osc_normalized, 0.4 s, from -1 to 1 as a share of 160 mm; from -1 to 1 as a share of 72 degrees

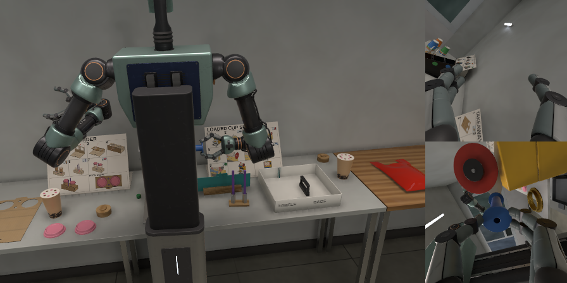R 317 -115 1061, -10 99 -1, -26 -4 -97, 42, tips 0 -29 145, 12 28 146, -12 31 146. L 333 534 1303, 22 97 10, 66 -22 72, 115, tips 0 67 145, 12 -65 147, -12 -65 147. Base. Camera -1150 -119 1760, 91 -2 -42, -4 -100 -3

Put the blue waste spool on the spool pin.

[-0.003, 0.059, -0.005, 0.000, 0.000, 0.000, 0.57, 0.000, 0.000, 0.000, 0.000, 0.000, 0.000, 0.000, 0.000, 0.000, 0.000, 0.000, 0.000, 0.000, 0.000, 0.000, -0.83, 0.000, 0.000, 0.000, 0.000, 0.000, 0.000, 0.000, 0.000, 0.000, 0.000, 0.000, 0.000]
